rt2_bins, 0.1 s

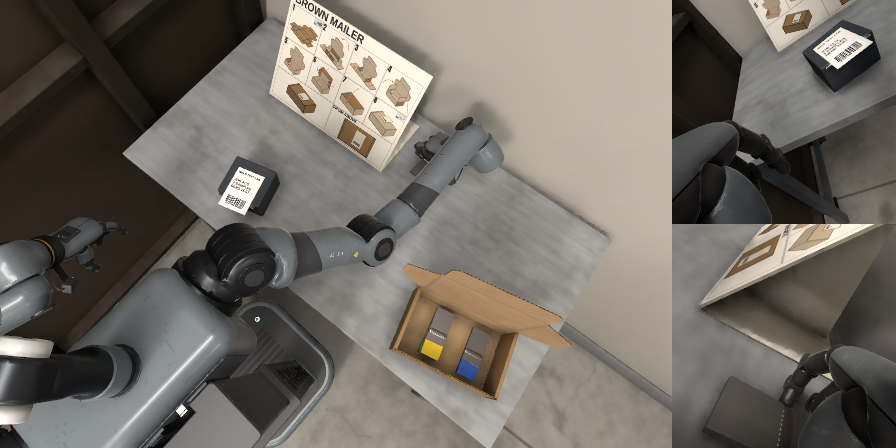R -13 -789 804, 1 0 -100, 98 -21 1, 24, tips 17 19 111, 26 74 112, 6 45 64, -14 43 56. L 376 -44 953, 0 6 -100, -38 93 5, 52, tips 17 0 124, 28 -93 125, 6 -44 75, -13 -41 67. Base. Camera -153 -211 1827, 20 -24 -95, -74 -67 1

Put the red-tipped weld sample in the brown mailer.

0 128 128 134 128 128 128 232 128 128 128 128 128 128 128 128 128 128 128 128 128 128 128 128 128 128 118 128 128 128 128 128 128 128 128 128 128 128 128 128 128 128
